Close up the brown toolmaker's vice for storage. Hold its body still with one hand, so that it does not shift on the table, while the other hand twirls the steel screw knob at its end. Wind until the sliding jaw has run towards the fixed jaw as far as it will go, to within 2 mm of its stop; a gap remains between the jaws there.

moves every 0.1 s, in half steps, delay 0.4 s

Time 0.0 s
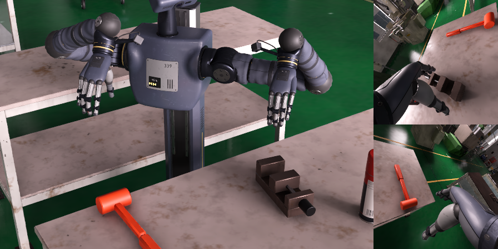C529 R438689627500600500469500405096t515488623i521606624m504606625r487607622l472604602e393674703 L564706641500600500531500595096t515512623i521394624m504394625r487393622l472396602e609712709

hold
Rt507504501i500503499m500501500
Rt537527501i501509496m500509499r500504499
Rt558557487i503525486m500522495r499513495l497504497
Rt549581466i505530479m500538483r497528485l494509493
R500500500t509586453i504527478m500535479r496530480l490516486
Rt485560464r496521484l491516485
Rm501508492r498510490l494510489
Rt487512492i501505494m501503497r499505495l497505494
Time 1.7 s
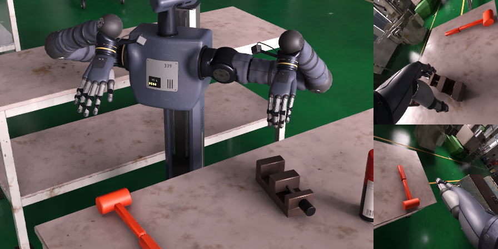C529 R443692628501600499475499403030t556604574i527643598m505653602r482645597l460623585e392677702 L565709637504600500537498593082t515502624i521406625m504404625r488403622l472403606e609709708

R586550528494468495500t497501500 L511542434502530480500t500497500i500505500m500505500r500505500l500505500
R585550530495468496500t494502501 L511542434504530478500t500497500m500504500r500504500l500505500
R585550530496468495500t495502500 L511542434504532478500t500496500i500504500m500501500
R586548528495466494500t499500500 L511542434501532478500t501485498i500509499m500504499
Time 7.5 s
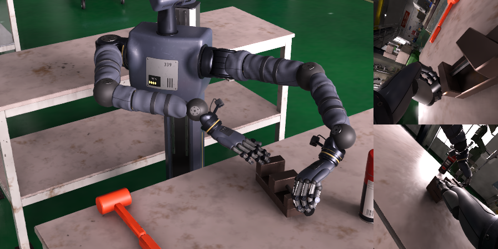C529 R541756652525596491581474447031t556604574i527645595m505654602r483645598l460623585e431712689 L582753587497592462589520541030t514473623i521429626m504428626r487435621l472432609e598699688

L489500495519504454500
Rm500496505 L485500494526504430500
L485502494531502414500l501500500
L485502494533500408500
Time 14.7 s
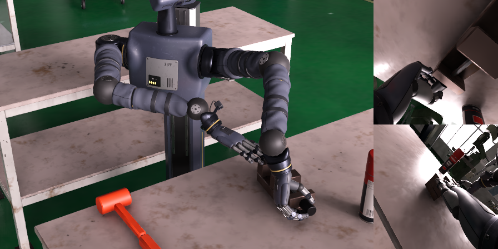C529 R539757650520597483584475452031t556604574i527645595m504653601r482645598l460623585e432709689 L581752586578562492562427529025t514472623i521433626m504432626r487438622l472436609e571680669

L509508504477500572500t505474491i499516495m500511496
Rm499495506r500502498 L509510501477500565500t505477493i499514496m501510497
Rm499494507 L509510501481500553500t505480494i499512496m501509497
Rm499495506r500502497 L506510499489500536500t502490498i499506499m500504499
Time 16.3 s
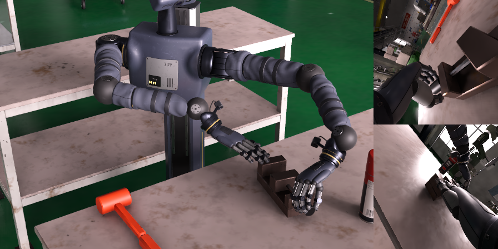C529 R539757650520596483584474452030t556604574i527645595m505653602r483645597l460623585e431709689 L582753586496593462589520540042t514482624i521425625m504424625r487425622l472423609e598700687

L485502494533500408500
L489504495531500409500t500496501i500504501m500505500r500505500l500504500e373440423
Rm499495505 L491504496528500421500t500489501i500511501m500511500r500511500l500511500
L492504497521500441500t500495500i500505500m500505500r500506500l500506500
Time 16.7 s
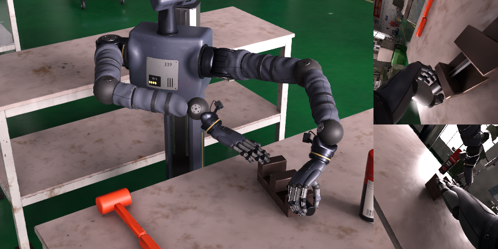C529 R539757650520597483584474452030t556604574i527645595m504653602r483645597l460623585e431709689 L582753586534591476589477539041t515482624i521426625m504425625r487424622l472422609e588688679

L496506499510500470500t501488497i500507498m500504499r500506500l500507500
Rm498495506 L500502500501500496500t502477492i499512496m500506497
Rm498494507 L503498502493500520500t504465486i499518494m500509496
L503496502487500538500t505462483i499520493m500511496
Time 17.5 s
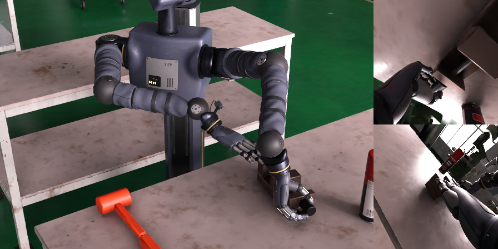C529 R539757650520597483584474452031t556604574i527645595m504654602r483645597l460623585e432709689 L581752586581559493558424529025t513471623i521432625m504431625r487435622l472434610e569680668

L510506503474500573500t506471489i499519494m500512496
Rm499495505 L510508503477500570500t506473490i499517494m500511496
L509510501479500559500t506475492i499516495m500510497
L507510500484500545500t504483495i500511497m500507498
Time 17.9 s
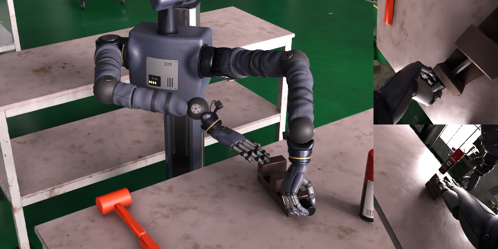C529 R539757650520597483584474452031t556604574i527645595m504653602r483645598l460623585e432709689 L582752586545587480585464538024t513471623i521432625m504432625r487437622l472436609e589687680

L504510498491500526500t501495499i500503499m500502499
L502510497497500510500t500501500i500499500m500499500r500499500l500499500
Lt500502500i500498500m500498500r500497500l500497500
Lt500503500i500497500m500497500r500496500l500496500
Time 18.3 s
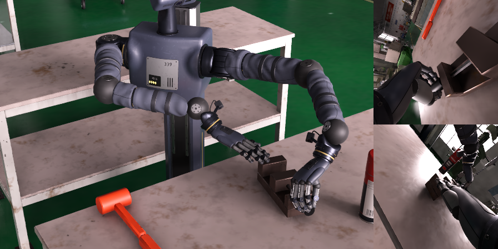C529 R539756650520597483584474452030t556604574i527645595m504653602r483645597l460623585e432709689 L582752587503593464591512540025t513472623i521432625m504431625r487438622l472436609e598699687

Lt501504500i500496500m500496500r500494500l500494500
Rm498495506 L498502499t502508501i500495500m500494500r500489500l500489500
Lt502506501i500497500m500497500r500491500
Rm497495505 L498500499502500497500m501500500
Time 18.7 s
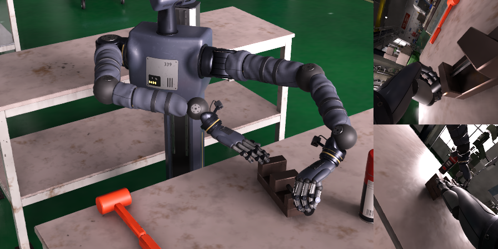C529 R539757650520597483584474452031t556604574i527645595m505653602r483645597l460623585e432709689 L582752586496592462590520540030t512474623i521430626m504429626r487436622l472434610e598700688

L494500498510500475500m500502500
L490500497518500451500
L485498494526500427500t500499500
L485500494531500414500
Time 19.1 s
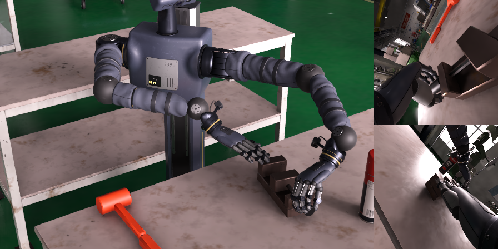C529 R539757650520597483584474452031t556604574i527645595m505653602r483645598l460623585e431709689 L582753586496593462590520540042t514481624i521425626m504424626r487425622l472423610e597700687

L485502494533500408500e391420426
L489504495533500408500t500495500i500506500m500506500r500506500l500504500
Rm498495506 L491504496528500421500m500505500r500507500l500507500
L491506496521500441500t501488498i499507499m500503499r500507500l500507500
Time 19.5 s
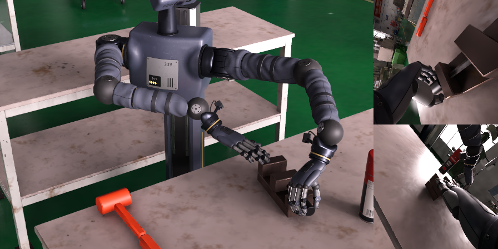C529 R540757650520597483584474452031t556604574i527645595m504653602r483645597l460623585e432709689 L582753586534591476589477539041t515481624i521425626m504425626r487424622l472422610e588688679

L496506499512500469500t500497500i500504500m500504500l500502500
L499502502502500497500t500501500i500501500m500505500r500505500l500505500
L503498502493500520500t500499500i500501500m501500500
Rm499495506 L506496502486500537500t502480494i500509497m501503498
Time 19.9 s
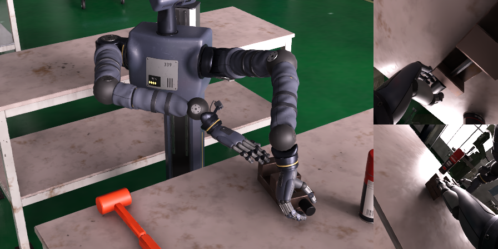C529 R539757650520597483584475452031t556604574i527645595m504654601r483645597l460623585e432709689 L581752586581558493557423528031t515477624i521430626m504430626r487430622l472428610e564680665

L508496503480500555500t504465487i499518494m500507497
L509496504476500567500t506460482i499522492m500510496
Rm499493507 L509500504475500571500m500510496
Rm499493507 L509504501475500571500i499524491m501513495r500502500l501502500
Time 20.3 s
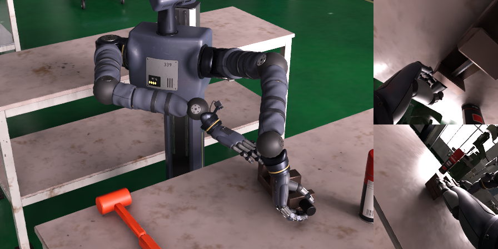C529 R539757650520597483584474452031t556604574i527645595m504654602r483645597l460623585e432709689 L581753586581559493558424528029t515475624i521432625m504431626r487436622l472433610e568680668

L509508501475502571500
R497506498502500504500m499496504 L509510501477502570500t508465485i499522492m500512496
L510512500481500560500t508468487i500521493m500511496
L508512499484500545500t506478493i500514496m500508498
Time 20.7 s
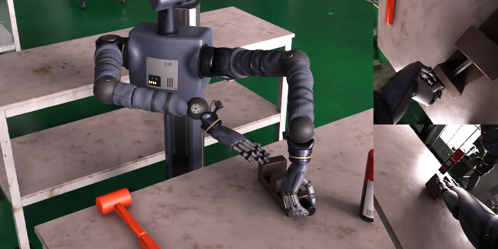C529 R539756650520597483584474452031t556604574i527645595m504653603r483645598l460623585e432709689 L582752586545587480585465539024t513471623i521433625m504431625r487436622l472434610e589687680

Rm500495505 L504512498491500526500t501493498i500504499m500502499
Lt499501500i499499500m500499500r500499500l500499500
L501512496500500503500t500502500i499498500m500498500r500497500l500497500
L501510496t500503500i499497500m500497500r500496500l500496500
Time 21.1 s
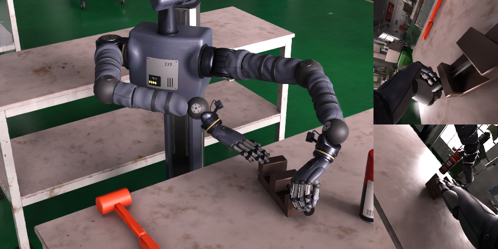C529 R539756650519597483584475452031t556604574i527645595m504654602r483645598l460623585e432709689 L582751587502594465591513540024t513471623i522432625m504431625r487438622l473435610e597699687

Lt501504500i500497500m500496500r500494500l500494500
L498502499t502509501i500494500m500494500r500489500l500489500
Lt502507501i500497500m500497500l500491500
R497504498m498494506 L497500500502500494500t502504501m500501500
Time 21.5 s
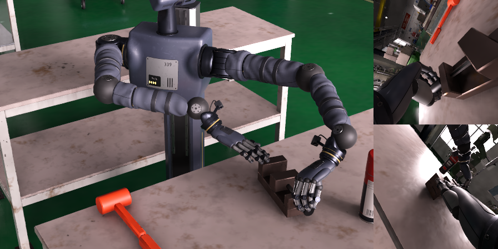C529 R539757650519597483584475452031t556604574i527645595m505654601r483645598l460623585e432709689 L582752586495592462589521540030t512474623i521429626m504428626r487436622l473434610e598700687

R497506498e499512502 L494500498509500474500m500502500
R494508498e500518500 L488500496518500451500
R492512497m498494507e496522502 L484500495527500428500
R491512496e500518500 L485502494532500412500
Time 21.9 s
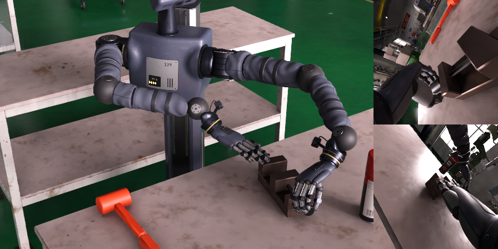C529 R539757650519597483584475453031t556604574i527645595m505654601r483645597l460623585e432709689 L582753586496593462589520540042t514481624i521425626m504423626r487425622l473423610e598700687

Ri500499502e500510500 L486500492533500408500e391420426
R494510495m498492509 L489504495531500409500t500495500i500506500m500506500r500506500l500503500
Ri500498502m498491510 L489504495526500423500t500491500i500509500m500508500r500509500l500507500
Ri500499501 L492508497521500441500t501488498i500506499m500503499r500507500l500507500
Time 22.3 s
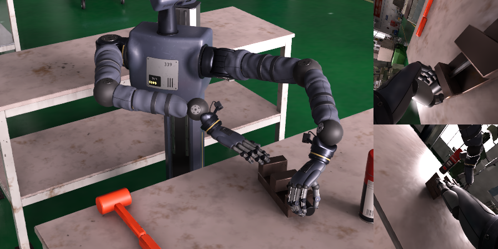C529 R539757650520597483584474453032t556604574i527645595m505655600r483645598l460623585e431713689 L582753586534591477589477539041t515482624i521425626m504425626r487424622l473422610e588687679

Rm497491510 L497506498511500468500t500498500i500504500m500501500l500501500
Ri500497503m497490510 L500502500502500494500t501492498i500506499m500504499r500506500l500507500
Rm497490511 L502500501495500516500t502477493i500515496m500508498
Ri499496504m497489511 L503498502489500532500t504462484i500522492m500512496
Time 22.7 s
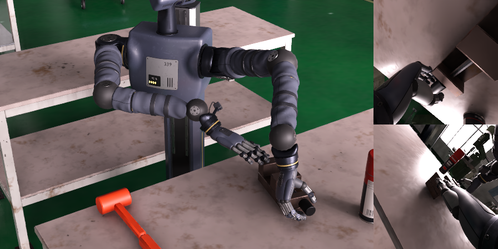C529 R539757649520596483584474453032t556604574i527646594m505656599r483645598l460623585e431714689 L581752586581558493558423528030t515476624i521431626m504431626r487431622l473427610e564680665

Rm497489512 L505496504485500544500t505461482i499523491
R494510498i500496504m497488512 L506498502481500553500t506461482i499524491m500513495r500501500l500502500
Ri500496504 L506500502480500557500t506463484
Ri500496504 L506502502479500559500t506465485i499523492
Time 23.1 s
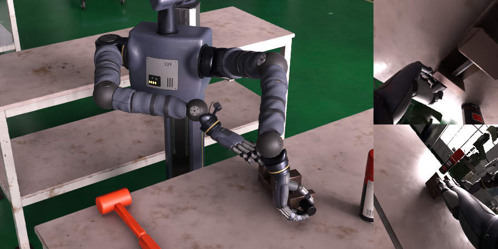C529 R539757649520596482584474453031t556604574i527645595m505655600r483645598l460623585e431714689 L581752586582558493557423528025t515473624i521433625m504432625r487437622l472434610e567679667

Ri500496504 L506506502481502560500t506469488i498520494m501512496
Ri500496504m498488511 L506508502481502560500t505473490i499517494m501510496
L507510500480500557500t505476492i500515495m501509497
L506512499482500556500t505479494i500513496m500508497
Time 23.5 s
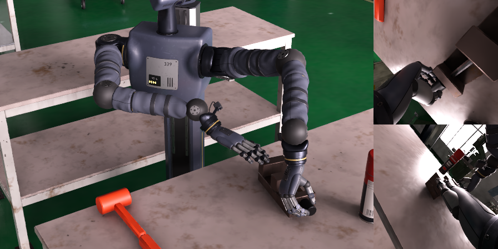C529 R539757650520596482584474453030t556604574i526643596m504654601r483645598l460623585e431714689 L582752586555582484580454537024t514472623i522433625m504432625r487438622l472437610e585684677

Rm498488512 L506512499485502548500t505481495i499512497m500507498
L504514498487500538500t503486497i499508498m500505499
Ri499498504 L502514497492500521500t501496499i500502499m500501499
L500512497497500510500t500501500i500499500m500499500r500499500l500499500
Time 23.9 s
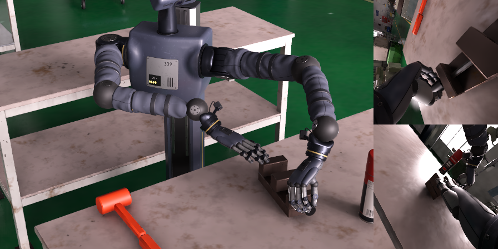C529 R539757650520596482584473453029t556604574i527642597m504653602r483645598l460623585e431714689 L582751587517594470591496541025t514473623i522434626m504433625r487439622l472437610e596695686

Lt500502500i500498500m500498500r500497500l500497500
Lt501503500i500497500m500497500r500496500l500496500
Ri498496504m498489511 Lt501504500i500496500m500496500r500494500l500494500
R492512494 Lt502506500i500494500m500495500r500489500l501489500
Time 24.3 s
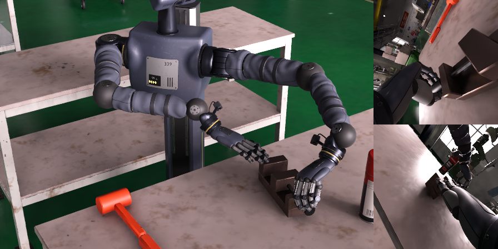C529 R539757650520596482584473453029t556604574i527643598m504653602r483645598l460623585e431714689 L582751587496592462590520540027t513474623i521433626m504432626r487439622l472437610e598700688

Ri497497503 L500500497l500490500
Ri497499501 Lt501502501
Ri497499500 Lt500500501
Ri497500500
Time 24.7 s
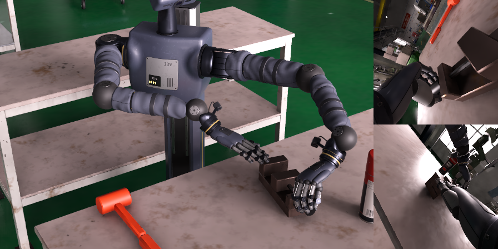C529 R539757650521596482584473454029t556604574i528642599m504653602r483645598l460623585e430714689 L582753586495593462589521540036t514479624i521429626m504428626r487433622l472431610e598700687

Lt500499500
Rm499488512
L498502499
Ri498499501
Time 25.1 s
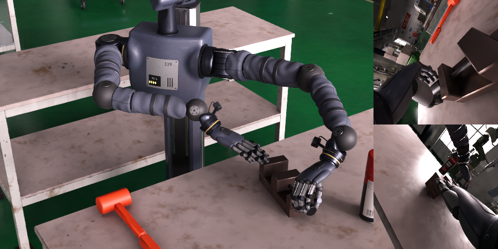C529 R539757650521596482585473454030t556604574i527643597m504654602r483645598l460623585e431714689 L582753586495592462589521540042t515482625i521425626m504425626r487425622l472423610e598700687

hold
L498500499t501498500
hold
hold
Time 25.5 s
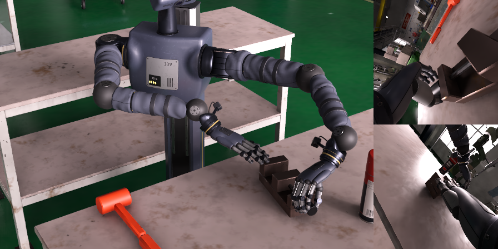C529 R539757650520596482585473454030t556604574i527644597m504654601r483645598l460623585e431714689 L582753586495592462589521540042t515482625i521425626m504425626r487425622l472423610e598700687

R492510497m499487512
Lt501497500
R492504497m499486513 L501500498506500485500
R492494497i499498502 L506500495513500462500t501496500
R494488498 L502498494522502439500t501497499
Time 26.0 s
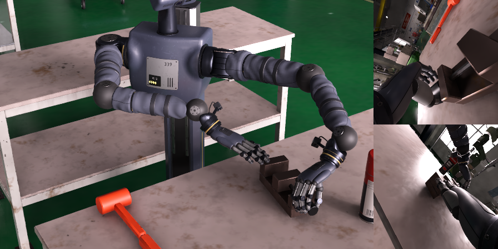C529 R539757650520596482585474454030t556604574i526644596m504654601r483645598l460623585e431714689 L583753586495592462589521540043t514483625i521425626m504425626r487425622l472423610e598700687

R500486500506502502500i501500500m499488511 L492500494529500420500t500499500
R507490500507502500500i501501499 L487500493533500407500t500501500
R512496501507502497500m499491507 L486502495532500405500i500502500m500502500r500502500l500499499e382428421
R510504503507500497500i501501499m500492506 L489504495529500415500i500510500m500510500r500510500l500507499
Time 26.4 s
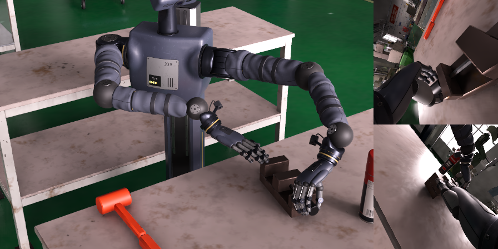C529 R539755649519597483584475453027t556604574i525642598m504649606r482645598l460623585e431712689 L584753586518594471592494540040t515480624i521425626m504425626r487425622l472423610e594694684

R508510503m501496503 L491504496524500429500t500494499i500504499m500502499r500506500l500507500
R506514502m502499501 L494506498516500455500t501478495i499510497m500505498r500505500l500507500
R504518501m503500500 Lt500496500i500505500m500505500r500504500l500505500
R504518501m503500501 L504502501499500509500t499504501i500498501m500504501l500504500
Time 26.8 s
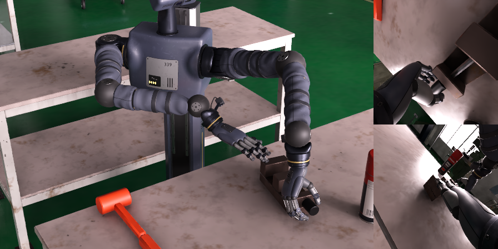C529 R541754650522597486583474451024t556604574i526643597m502643611r483645598l460623585e433713689 L583753585574567490566432531037t515480624i521428626m504428626r487428622l472424609e572681669

R504516501m503500500 L506500502492500529500t500497500i500501500m500499500
Rm503500500 L512498504485498548500t502477493i500508497m500502498
Rm503501500 L512498504479500564500t504463486i499517494m500508496
Rm503500501 L514502505475500568500t506461482i499520493m500510496
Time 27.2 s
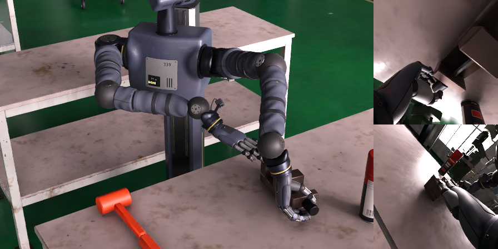C529 R541755650523596486583473451027t556604574i527644597m503648607r483645598l460623585e433714689 L583752585584553494553419526028t515476624i521433626m504433626r487435622l472432609e564681665

Rm503501499 L513506502475500571500t507462483i499523492m500512496l500501500
L513508502476500574500m501512496r500501500l500502500
Rm502500500 L513512502476500574500t508464484
R502504497 L514514501477500565500t508466486i499521493m501511496
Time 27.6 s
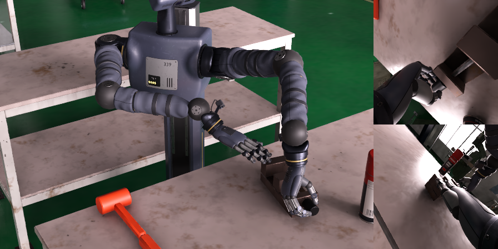C529 R542756650522597486583474451029t556604574i527644597m504652603r483645598l460623585e433714690 L584751586557581484580452536023t512471623i521432625m504432625r487436622l472433609e582683675

L512516501481500553500t507471489i499518494m500510497
Rm500499501 L508516499489500536500t503486496i500509497m500505498
L505516496495500516500t500501500i500501500m500501500
Rm499499501 L504514495498500506500t500502500i500499500m500499500r500498500l500498500
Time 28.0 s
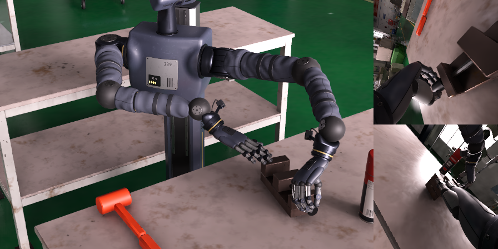C529 R542756650522597487584475451030t556604574i527644597m506654601r482645598l460623585e434714689 L584751586511594468591503540023t512471623i521432625m504432625r487437622l472435609e595696685

Rm499498502 Lt500503500i500498500m500498500r500496500l500496500
Lt500502500i500497500m500496500r500495500l500495500
Rm498498503 Lt501508500i500493500m500494500r500489500l500489500
R498502499 L501502498t502507501i500495500m500494500
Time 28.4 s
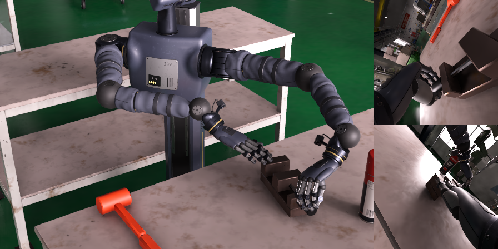C529 R542756650521597487584475451030t556604574i527644597m506654601r482645598l460623585e434714690 L584752586495592462590521539027t512473623i521431625m504431625r487436622l472435609e597699687

Rm498497503 Lt502505501i500498500m500496500r500494500
Rm498499501 L497500500502500494500t502501501m500501500
Rm498499501 L494500498509500474500
Rm497497503 L490498497518500451500t501500500
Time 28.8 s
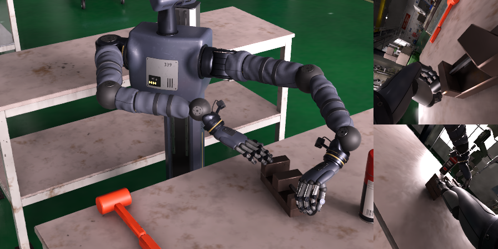C529 R542756650521597487584475452030t556604574i527644597m506654601r483645598l460623585e433714690 L585753586495592462589521539040t513480623i521425625m504424625r487426622l472424609e597700686

L485498497527500428500
Rm498496504 L485498494531500414500e421416442
L486500492533500408500
L489502495531500409500t500495500i500505500m500505500r500506500l501505500
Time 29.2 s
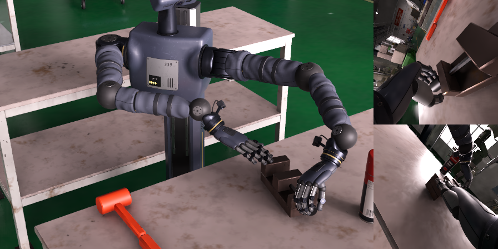C529 R542757650521597487584475452031t556604574i527644597m505655601r482645598l460623585e433714690 L585753586512594469592501540041t515481624i521425625m504425625r487424622l472423609e595695685

L490506497528500421500t500492500i500509500m500508500r500509500l501508500
Rm499496505 L491506499521500441500t501489498i499506499m500503499r500506500l500506500
L496504499512500469500t502477493i499511497m500505498
L502502501502500497500t504466486i499518494m500508497
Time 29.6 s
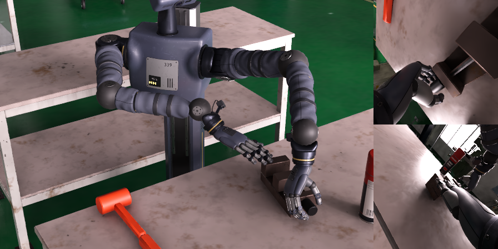C529 R542757650521597487584475452030t556604574i527644597m504654601r482645598l460623585e434714690 L584753585569572489571437533039t515480624i521426625m504426625r487426622l472424609e574680671

Rm498495505 L503498502493500520500t504466485i500520493m500510497
R499502502 L505498504486500537500t504464484i499523492m500513496r500502500l500503500
Rm499495505 L505498504481500553500i499524492m501515496r500504500l500504500
L508498503477500565500m501515495
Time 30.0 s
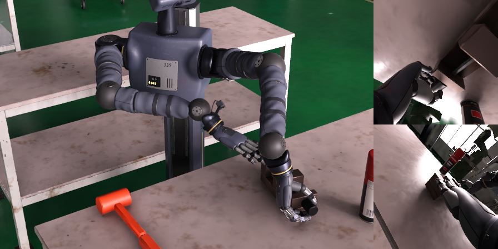C529 R542757650521597487584475452030t556604574i527644597m504654601r482645598l460623585e433714690 L584753585585552495552418526026t515471623i521431625m504429625r487432622l472430609e562680664

L509498504475500571500
L510502503474500573500
L510504503474500573500t506466485
Rm500495506 L510504503477500570500t506467485i499522492m500514495
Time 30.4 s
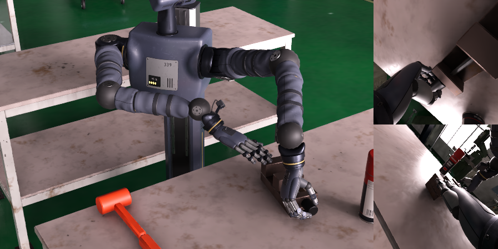C529 R542756650521597487584475451030t556604574i527644597m504654601r482645598l460623585e433714689 L584752586562578486576446535025t514470623i521431625m504429625r487435622l472433609e579681674

L510506503479500559500t506468486
R497504498 L509506501483500544500t504477492i500515496m500510497
L506506499490500527500t501493498i500505499m500503499
Rm500495505 Lt500501500i500499500m500499500r500499500l500499500
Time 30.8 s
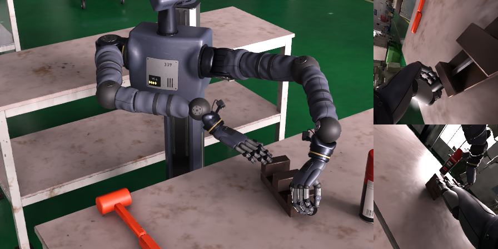C529 R542756650521597487584475451030t556604574i527644597m504653602r482645598l460623585e433714689 L584752586516594470591497541025t513470623i521431625m504429625r487436622l472433609e594694684

Lt500502500i500498500m500498500r500497500l500497500
Lt500503501i500497500m500497500r500496500l500496500
Lt500505500i500496500m500496500r500494500l500494500
Lt501508501i500496500r500491500l500492500
